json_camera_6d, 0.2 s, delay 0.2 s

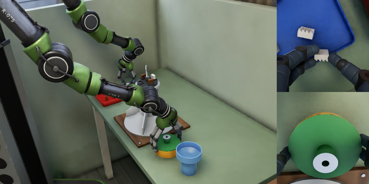R 119 203 1114, 8 88 47, -89 28 -37, 100, tips 0 -57 145, 12 60 147, -12 60 147. L -64 -55 1642, 8 88 47, -98 0 18, 15, tips 0 16 145, 12 -14 147, -12 -17 147. Base. Camera 759, -8 -88 -47
{"right": {"position": [0.119, 0.203, 1.114], "rotation": [0.457, 0.386, -0.801, -0.885, 0.282, -0.369], "gripper": 0.100, "thumb": [0.000, -0.057, 0.145], "index": [0.012, 0.060, 0.147], "middle": [-0.012, 0.060, 0.147]}, "left": {"position": [-0.064, -0.055, 1.642], "rotation": [-0.157, 0.481, -0.862, -0.984, -0.003, 0.177], "gripper": 0.015, "thumb": [0.000, 0.016, 0.145], "index": [0.012, -0.014, 0.147], "middle": [-0.012, -0.017, 0.147]}, "base": [0.000, 0.000, 0.000]}

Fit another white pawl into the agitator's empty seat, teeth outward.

{"right": {"position": [0.119, 0.203, 1.114], "rotation": [0.457, 0.387, -0.801, -0.885, 0.283, -0.369], "gripper": 0.085, "thumb": [0.000, -0.037, 0.146], "index": [0.012, 0.045, 0.148], "middle": [-0.012, 0.046, 0.148]}, "left": {"position": [-0.021, -0.093, 1.602], "rotation": [-0.088, 0.634, -0.768, -0.957, 0.159, 0.241], "gripper": 0.000, "thumb": [0.000, 0.014, 0.144], "index": [0.012, -0.013, 0.146], "middle": [-0.012, -0.013, 0.146]}, "base": [0.000, 0.000, 0.000]}
